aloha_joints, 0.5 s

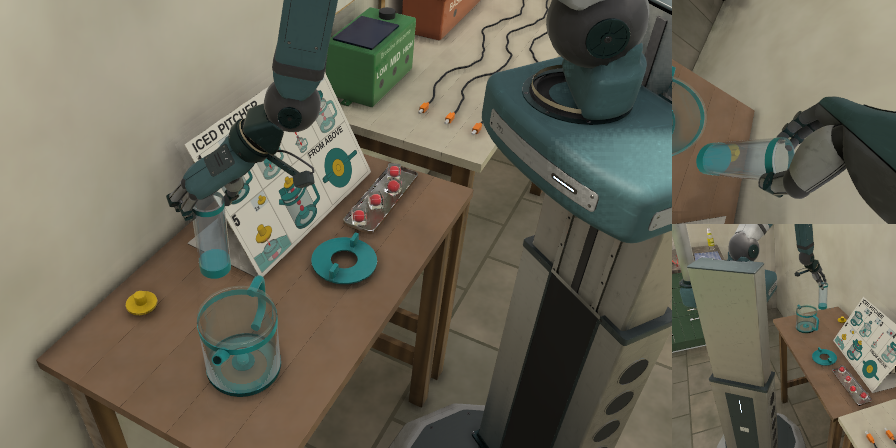R joints 28 45 124 -34 -40, 506 -249 299, 3 -46 -89, 100 5 0, 44, tips 15 16 124, 21 75 125, 3 76 125. Torso joints 935. Base. Camera 679 581 974, -32 -68 -65, -90 43 0
[0.488, 0.789, 2.160, -0.590, -0.703, 0.46, 0.015, 0.016, 0.124, 0.021, 0.075, 0.125, 0.003, 0.076, 0.125, 0.935, 0.000, 0.000, 0.000]

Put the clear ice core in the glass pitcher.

[0.327, 0.770, 2.274, -0.678, -0.699, 0.30, 0.017, 0.047, 0.116, 0.020, 0.055, 0.120, 0.004, 0.064, 0.122, 0.935, 0.000, 0.000, 0.000]
